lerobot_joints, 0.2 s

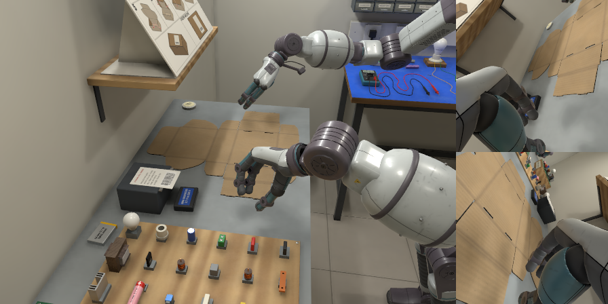R joints 42 39 -26 96 70 -50 -71, 768 -218 866, 57 3 -82, 18 97 17, 34, tips 22 28 154, 30 83 155, 6 83 155. L joints 25 42 -2 109 58 -60 -39, 683 365 911, 37 8 -93, -65 73 -20, 33, tips 22 -29 153, 30 -83 155, 6 -83 155. Torso joints 513. Base. Camera 626 1035 1467, 14 -82 -55, -99 -17 -1
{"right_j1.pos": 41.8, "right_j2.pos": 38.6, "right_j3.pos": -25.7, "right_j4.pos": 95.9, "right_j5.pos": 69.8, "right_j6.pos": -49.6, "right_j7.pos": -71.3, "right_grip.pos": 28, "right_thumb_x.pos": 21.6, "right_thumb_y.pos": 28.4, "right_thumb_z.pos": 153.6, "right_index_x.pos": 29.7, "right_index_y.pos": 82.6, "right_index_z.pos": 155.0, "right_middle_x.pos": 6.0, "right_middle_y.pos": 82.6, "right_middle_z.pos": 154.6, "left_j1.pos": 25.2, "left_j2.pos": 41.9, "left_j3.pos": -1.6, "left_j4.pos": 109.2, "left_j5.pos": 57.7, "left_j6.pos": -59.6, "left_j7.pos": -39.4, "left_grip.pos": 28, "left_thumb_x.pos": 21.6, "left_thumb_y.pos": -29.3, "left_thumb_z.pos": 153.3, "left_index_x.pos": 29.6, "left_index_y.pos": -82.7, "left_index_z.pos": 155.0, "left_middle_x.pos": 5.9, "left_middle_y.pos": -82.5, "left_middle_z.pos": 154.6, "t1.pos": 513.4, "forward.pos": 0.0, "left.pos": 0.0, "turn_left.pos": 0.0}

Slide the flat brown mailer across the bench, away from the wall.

{"right_j1.pos": 42.1, "right_j2.pos": 38.3, "right_j3.pos": -25.9, "right_j4.pos": 95.1, "right_j5.pos": 69.9, "right_j6.pos": -49.4, "right_j7.pos": -71.9, "right_grip.pos": 16, "right_thumb_x.pos": 21.6, "right_thumb_y.pos": 39.4, "right_thumb_z.pos": 153.6, "right_index_x.pos": 29.7, "right_index_y.pos": 76.7, "right_index_z.pos": 155.0, "right_middle_x.pos": 6.0, "right_middle_y.pos": 77.6, "right_middle_z.pos": 154.6, "left_j1.pos": 28.9, "left_j2.pos": 40.0, "left_j3.pos": -6.6, "left_j4.pos": 106.9, "left_j5.pos": 59.2, "left_j6.pos": -57.7, "left_j7.pos": -47.6, "left_grip.pos": 16, "left_thumb_x.pos": 21.6, "left_thumb_y.pos": -39.3, "left_thumb_z.pos": 153.3, "left_index_x.pos": 29.6, "left_index_y.pos": -76.7, "left_index_z.pos": 155.0, "left_middle_x.pos": 5.9, "left_middle_y.pos": -77.5, "left_middle_z.pos": 154.6, "t1.pos": 512.8, "forward.pos": -0.1, "left.pos": 0.1, "turn_left.pos": 0.0}
